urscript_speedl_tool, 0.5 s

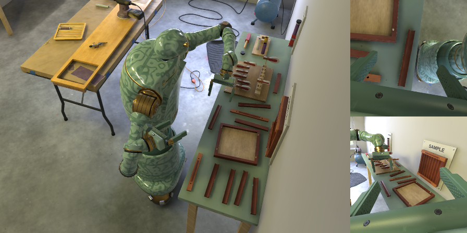R 4 1021 797, 81 5 59, 57 -34 -75, 110. L 250 1217 1172, -20 85 -49, -92 1 39, 110. Camera 1361, 0 76 65, 100 0 0

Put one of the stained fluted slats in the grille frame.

speedl(in_tool([-0.007, 0.061, 0.047, 0.27, 0.25, 0.01]), a=5) # right
rq_move(0) # right
speedl(in_tool([0.000, 0.000, 0.000, 0.00, 0.00, 0.00]), a=5) # left
rq_move(0) # left
